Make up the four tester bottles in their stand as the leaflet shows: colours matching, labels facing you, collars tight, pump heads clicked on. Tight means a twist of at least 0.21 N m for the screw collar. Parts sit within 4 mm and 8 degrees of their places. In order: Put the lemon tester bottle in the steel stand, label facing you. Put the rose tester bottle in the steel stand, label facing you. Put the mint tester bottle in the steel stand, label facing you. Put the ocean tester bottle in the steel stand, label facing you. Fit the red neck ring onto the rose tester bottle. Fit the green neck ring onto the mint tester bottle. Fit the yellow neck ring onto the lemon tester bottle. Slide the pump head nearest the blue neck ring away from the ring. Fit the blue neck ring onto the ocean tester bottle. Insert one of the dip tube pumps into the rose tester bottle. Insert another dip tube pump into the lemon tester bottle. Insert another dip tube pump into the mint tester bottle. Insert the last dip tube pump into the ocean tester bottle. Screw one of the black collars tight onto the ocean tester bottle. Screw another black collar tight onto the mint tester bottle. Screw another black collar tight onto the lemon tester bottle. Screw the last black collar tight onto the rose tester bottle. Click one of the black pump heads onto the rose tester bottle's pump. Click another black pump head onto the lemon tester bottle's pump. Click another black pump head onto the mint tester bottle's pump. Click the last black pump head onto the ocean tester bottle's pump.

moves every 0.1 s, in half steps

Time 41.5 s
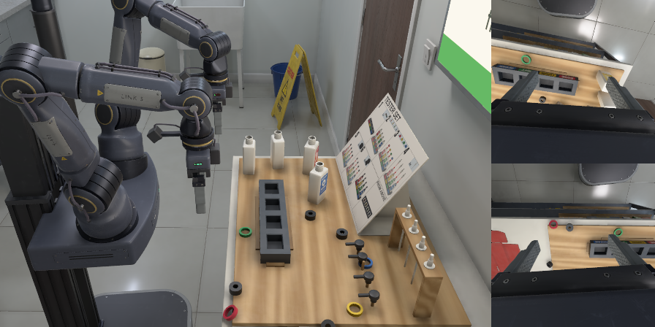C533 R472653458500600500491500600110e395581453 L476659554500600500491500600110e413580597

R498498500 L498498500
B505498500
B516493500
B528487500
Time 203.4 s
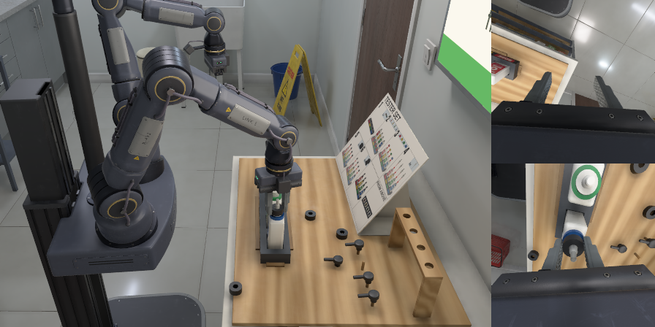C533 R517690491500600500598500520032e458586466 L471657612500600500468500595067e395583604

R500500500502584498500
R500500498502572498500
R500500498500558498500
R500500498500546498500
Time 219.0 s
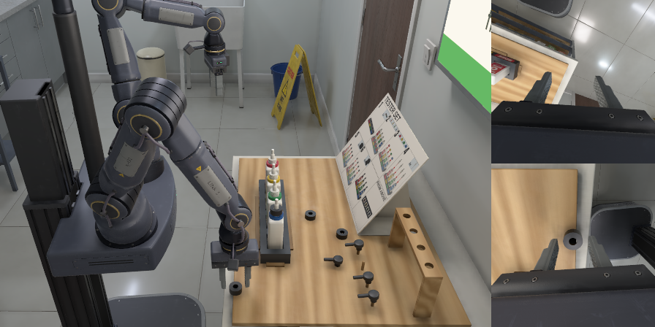C533 R490721455501600500400501491048e457593441 L471657612500600500468500595067e395583604

R498522500
R498510500
hold
hold
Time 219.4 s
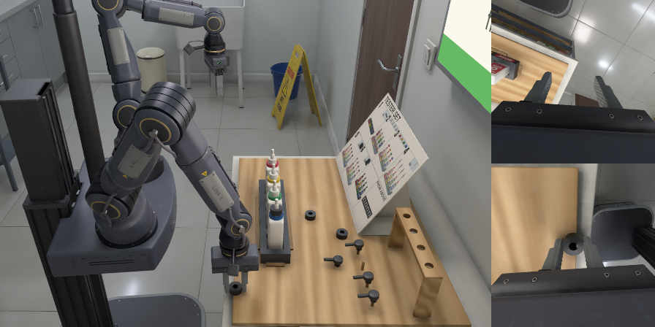C533 R490724454500600500400500491032e460594441 L471657612500600500468500595067e395583604

hold
hold
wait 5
R498484502500496500500
R499464504500488500500
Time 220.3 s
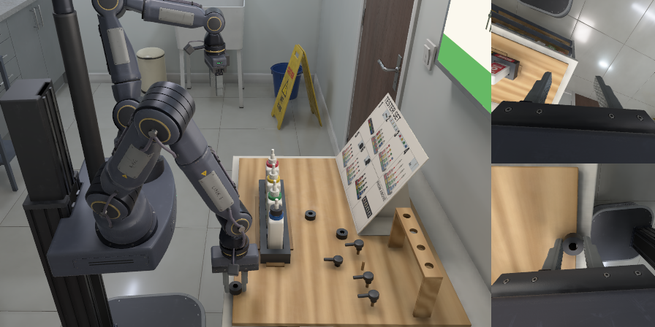C533 R490723455500600500401500490032e459594441 L471657612500600500468500595067e395583604

R502434510498472500500
R508414519500458500500
R516404535500446500500
R521406551500442502500
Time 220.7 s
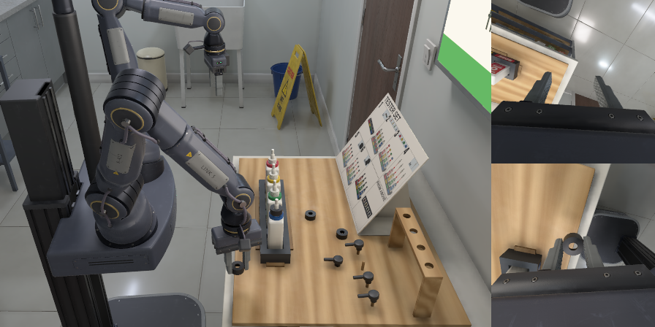C533 R492707459501600500407501463032e446588441 L471657612500600500468500595067e395583604

R530412565500442502500
R535422574500442500500
R536432582500442500500
R539438588500440500500
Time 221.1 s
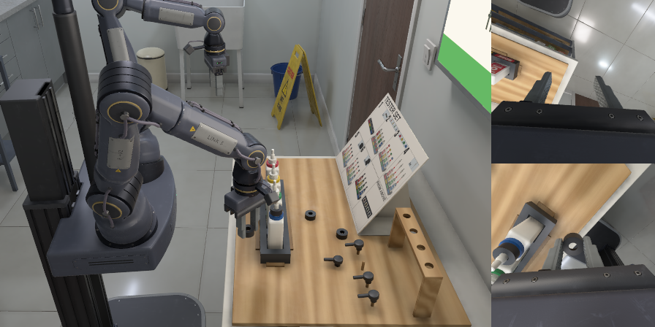C533 R499690474500600499431500428032e443586444 L471657612500600500468500595067e395583604

R541446587502442500500
R542448589502442500500
R540450592500442500500
R541454593500442500500
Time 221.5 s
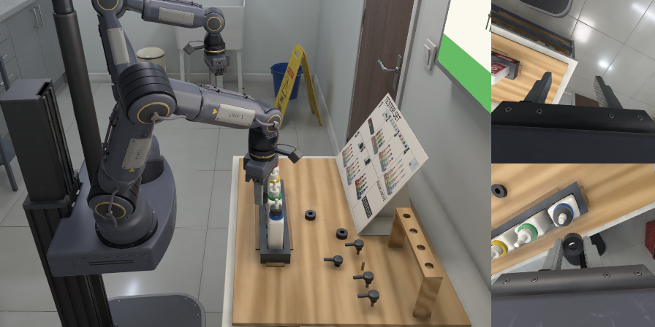C533 R508679493500600500468500405032e453588448 L471657612500600500468500595067e395583604

R543464595500444500500
R542478591502446500500
R528502563502460500500
R513520530500476500500
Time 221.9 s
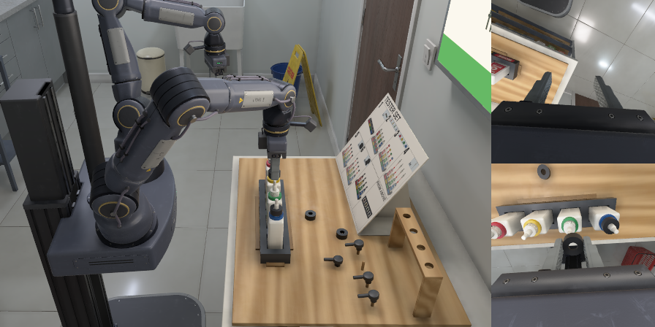C533 R516675511500600500504500400032e466593455 L471658612500600500468500595067e395583604

R502518508500488498500
hold
R498498498502500500500
R498498498
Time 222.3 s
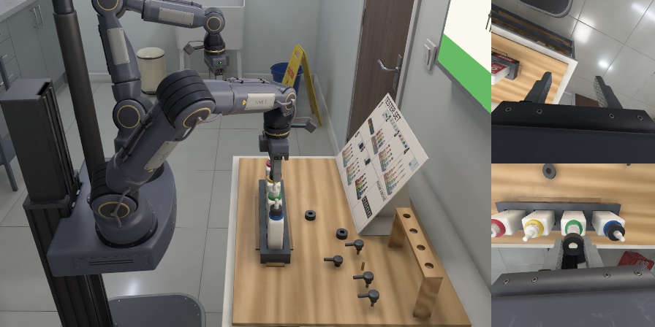C533 R517677512500600500510500400032e468594456 L471657612500600500468500595067e395583604

hold
hold
hold
R500504498
R500510500
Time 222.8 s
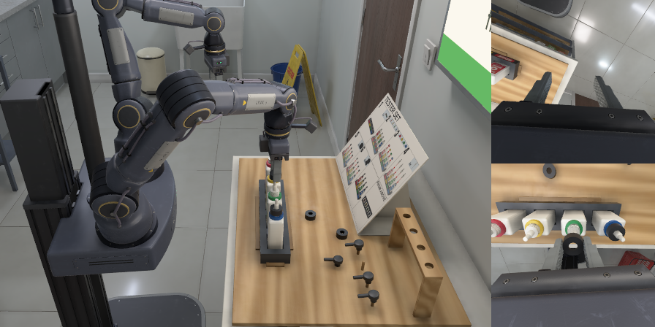C533 R517677512500600500509500400032e468594456 L471657612500600500468500595067e395583604

R500520500
R500528498
R498534498
R498534498
